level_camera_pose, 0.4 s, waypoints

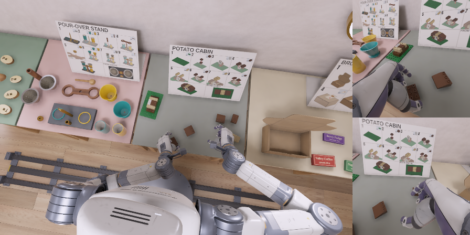R 182 969 180, -41 88 21, 46 0 89, 39, tips 15 9 124, 15 84 125, 6 43 74, -10 40 66, -21 39 59. L -12 1047 163, 40 88 25, 52 1 -86, 46, tips 15 -5 124, 15 -88 125, 6 -44 74, -10 -40 66, -21 -39 60. Base. Camera 1904, 0 96 27, 100 0 0
R545742295459588521546500589039t500500500i500500500m500500500r500500500l500500500 L497762291540588525552501414046t500500500i500500500m500500500r500500500l500500500 B500500500

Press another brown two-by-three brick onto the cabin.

Ri500500501 L499762288541588523549500413046l501500499
